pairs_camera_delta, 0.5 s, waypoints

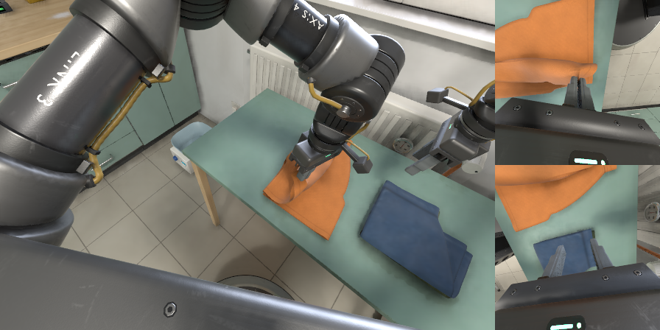R 394 -7 493, -13 48 87, 65 -62 44, 48. L 139 23 524, -10 57 82, -85 38 -37, 4. Base. Camera 562, 0 -59 -81

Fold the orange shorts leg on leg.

R: position x=-1 y=-4 z=+2 rotation rx=+0.1 ry=+0.0 rz=+0.0 | L: position x=+0 y=-2 z=+2 grip=+1 | base forward=-3 left=+0 turn_left=-0.1
